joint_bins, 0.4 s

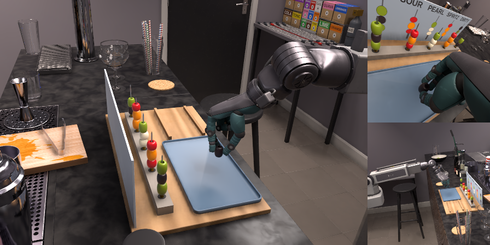R joints 16 97 85 -24 -68 56, 672 -240 87, 13 6 -99, 41 -91 -1, 11, tips 15 35 122, 24 63 123, 6 58 122, -8 30 70, -17 31 63. Torso joints 699. Base. Camera 1088 220 471, -50 -73 -47, -84 55 4

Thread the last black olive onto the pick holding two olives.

156 134 161 143 133 98 0 128 129 128 128 127 128 128 128 128 128 128 126 129 128 126 128 128 128 128
